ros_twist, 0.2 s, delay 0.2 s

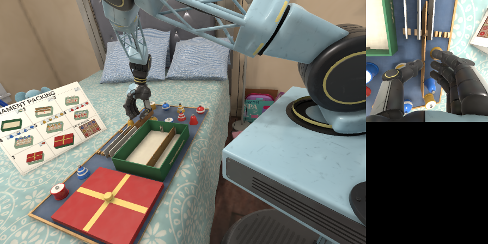R 837 52 87, 16 23 -96, 89 39 24, 18, tips 0 -22 176, 30 20 178, 0 19 178, -30 19 178. Base. Camera 9 462 570, 64 -55 -54, -70 -70 -12

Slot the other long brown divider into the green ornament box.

twist: {linear: {x: -0.004, y: -0.003, z: -0.056}, angular: {x: 0.00, y: 0.00, z: 0.00}}
gripper: {position: 0.018}
thumb: {thumb_x: 0.000, thumb_y: 0.000, thumb_z: 0.000}
index: {index_x: 0.000, index_y: 0.000, index_z: 0.000}
middle: {middle_x: 0.000, middle_y: 0.000, middle_z: 0.000}
ring: {ring_x: 0.000, ring_y: 0.000, ring_z: 0.000}
cmd_vel: {linear: {x: 0.000, y: 0.000}, angular: {z: 0.00}}
